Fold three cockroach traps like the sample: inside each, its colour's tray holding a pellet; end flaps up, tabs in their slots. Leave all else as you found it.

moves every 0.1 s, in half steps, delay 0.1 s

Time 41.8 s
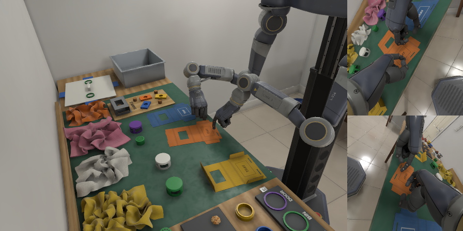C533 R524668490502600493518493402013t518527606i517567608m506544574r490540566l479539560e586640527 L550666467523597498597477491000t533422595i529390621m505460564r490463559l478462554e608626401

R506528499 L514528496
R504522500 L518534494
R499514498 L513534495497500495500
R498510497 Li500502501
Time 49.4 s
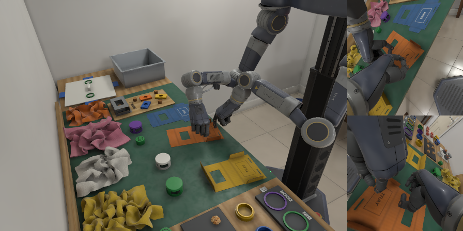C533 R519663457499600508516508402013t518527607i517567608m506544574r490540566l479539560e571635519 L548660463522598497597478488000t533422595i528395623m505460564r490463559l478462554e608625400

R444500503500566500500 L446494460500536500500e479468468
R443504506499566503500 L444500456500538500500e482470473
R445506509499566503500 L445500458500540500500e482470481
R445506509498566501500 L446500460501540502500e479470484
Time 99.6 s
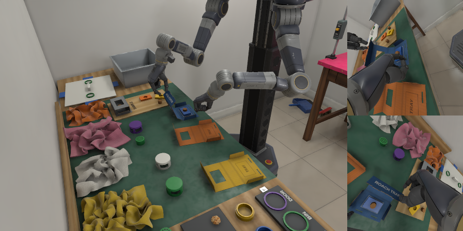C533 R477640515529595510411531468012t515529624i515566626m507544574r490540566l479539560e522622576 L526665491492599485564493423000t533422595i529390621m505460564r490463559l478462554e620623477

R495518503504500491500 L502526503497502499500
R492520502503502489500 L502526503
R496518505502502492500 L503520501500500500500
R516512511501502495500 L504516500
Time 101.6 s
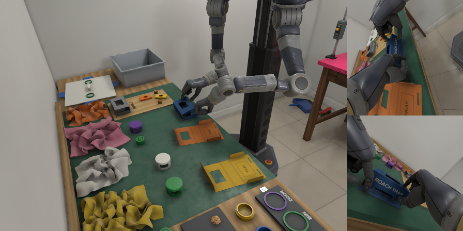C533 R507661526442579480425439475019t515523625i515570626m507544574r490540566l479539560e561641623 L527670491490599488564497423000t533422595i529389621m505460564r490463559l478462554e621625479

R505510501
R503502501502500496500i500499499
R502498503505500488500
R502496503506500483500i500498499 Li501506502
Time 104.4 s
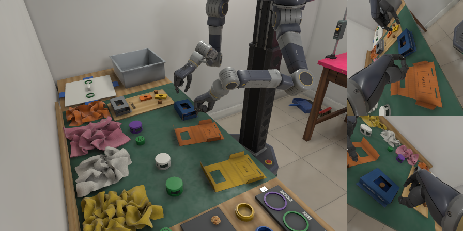C533 R500649530487599492417485446020t515523625i515571626m506544575r490540566l479539560e555642611 L524655472484597480559493420000t533422595i529390622m505460564r490463559l478462554e619616470

R446498511512440486500 L501500502
R447498513502436496500
R448498514498434501500
R448498514498434501500
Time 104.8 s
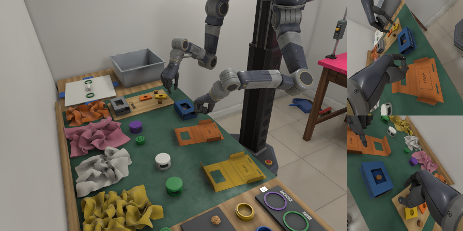C533 R488649533500600500448500415020t515523625i515571626m506544575r490540566l479539560e543640603 L524655471483596479559493420000t533422595i529390622m505460564r490463559l478462554e619616470

R448500514500436500500e428476489
R447502513501436502500
R450508513501436502500
R456518512498436501500
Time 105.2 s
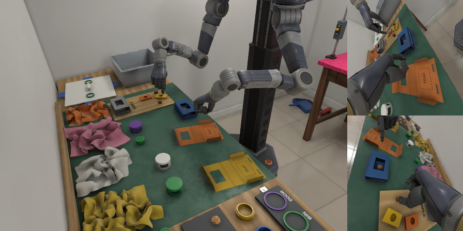C533 R476649536500600500494500400020t515523625i515571626m506544575r490540566l479539560e528635601 L524655471483596479559493420000t533422595i529390622m505460564r490463559l478462554e620616470

R472534507498446501500
R489544504500460500500
R499530503500478500500
R501508502
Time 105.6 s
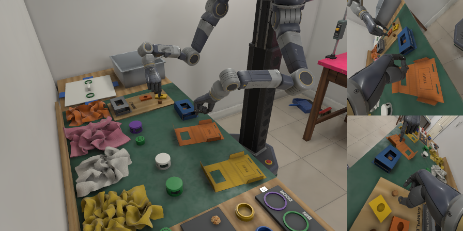C533 R469656537500600500534500406020t515523625i515571626m506544575r490540566l479539560e517629599 L524655471483596479559493420000t533422595i529390622m505460564r490463559l478462554e620616470

hold
hold
R508520502t500501500i500499500
R514538504t500502500
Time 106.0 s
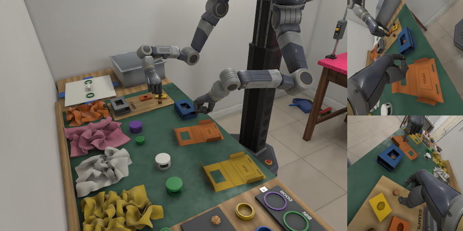C533 R469657537500600499537499407020t515523625i515571626m506544575r490540566l479539560e517629599 L524655471483596479559493420000t533422595i529390622m505460564r490463559l478462554e620616470

R511540503t500506499i500495499m500500499r500500499l500501499
R505530501t500504500i500496500l500501500
R503518501t500505500i500495500
R501508502t500504500
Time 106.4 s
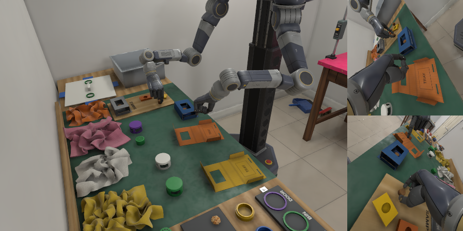C533 R471665537500600500537500407014t515527624i516567625m506544574r490540566l479539559e520631600 L524655471483596479559493420000t533422595i529390622m505460564r490463559l478462554e620616470

Rt500504500i500495500m500500501
Rt500504500i500495500r500500501
Rt500500499i500499500
R501496502t500505498i500495498m500500499r500500499l500500499
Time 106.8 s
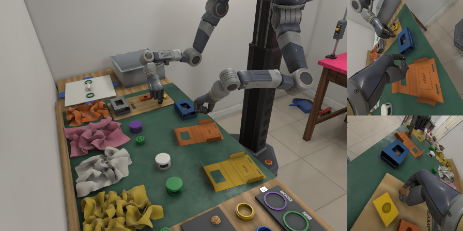C533 R471666537500600500537500407009t515530625i515564626m507544574r490540566l479540560e521631600 L524655471483596479559493420000t533422595i529390622m505460564r490463559l478462554e620616470

R501482502t500510497i501491497m500500497r500500497l500500497
R496466505t501513497i502488496l501500497
R480462514m500500497r500500497
R462468527m500500497r500500497l501501498
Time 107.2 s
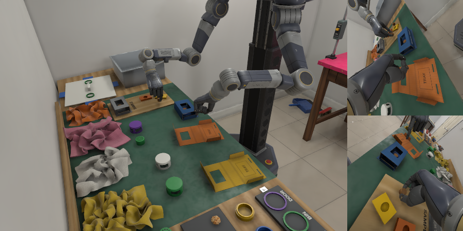C533 R470661538500600499537500407007t515531624i516563625m507544572r490540563l479540557e520631600 L524655471483596479559493420000t533422595i529390622m505460564r490463559l478462554e620616470

R453480535m500500497l500500498
R450488537m500500497r500500497l500500498
R448494538m500500497r500500497l500500498
R448496538
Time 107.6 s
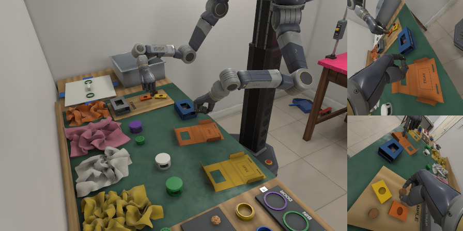C533 R459658545500600499537499407007t515531624i516563625m507544568r490540560l479540555e513626600 L524655471483596479559493420000t533422595i529390622m505460564r490463559l478462554e620616470

R452496533m500500497r500501497l500501498
R461496528501500502500
R480496517m500500497l500501498
hold
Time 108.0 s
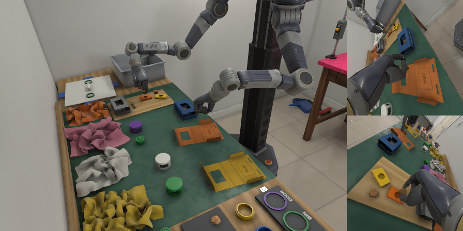C533 R449657552500600500537500407007t515531624i516563625m507544565r490541557l478541552e506621602 L524655471483596479559493420000t533422595i529390622m505460564r490463559l478462554e620616470

R501498502m500501498r499501499
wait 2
R503500501r500502499
hold
R504500500
hold
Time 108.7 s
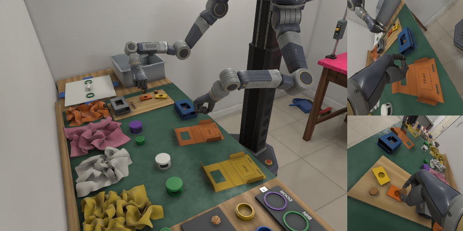C533 R449657552500600500537500407008t515531624i516563625m507545563r490543556l478541551e505620602 L524655471483596479559493420000t533422595i529390622m505460564r490463559l478462554e620616470

hold
hold
R504518502 L501500495500502500500
R505536504 L503500489
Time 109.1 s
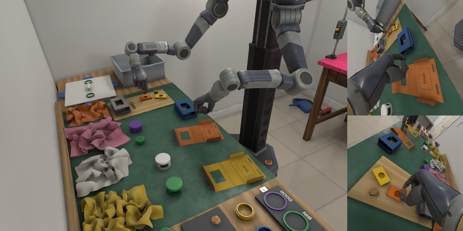C533 R449658552499600500537500407008t515531624i516563625m507545563r490543556l478541551e505620602 L524655471483596479559493420000t533422595i529390622m505460564r490463559l478462554e620616470

R503532505 L503498494500502500500
R502516503
R504512502
R503510501t502509498i501491498
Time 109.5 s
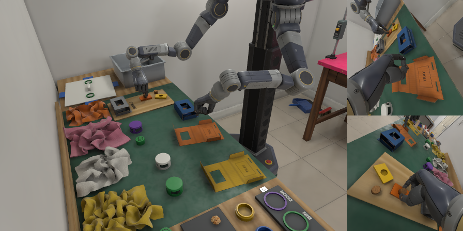C533 R450664552500600500537500407008t515531624i516563625m507545563r490543556l478541551e507622602 L524655469483596480558493419000t533422595i529390622m505460564r490463559l478462554e619616470

Rt500503499i500497499
R501500502t500499500i500501500
Rt499498500i500502500
Rt500497500i500504500
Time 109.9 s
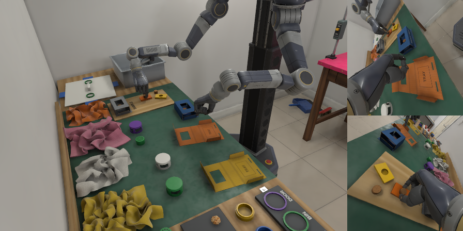C533 R450665552500600500537500407010t515529624i516564625m507545563r490543556l478541551e507622602 L524655470483596480558493419000t533422595i529390622m505460564r490463559l478462554e619616470

Rt500496500i500505500
Rt500488500i500515500m500499505r500498504l500499502
Rt500488500i499518500m500499506l500498505
Ri499512500m500500506r500498507l500499504
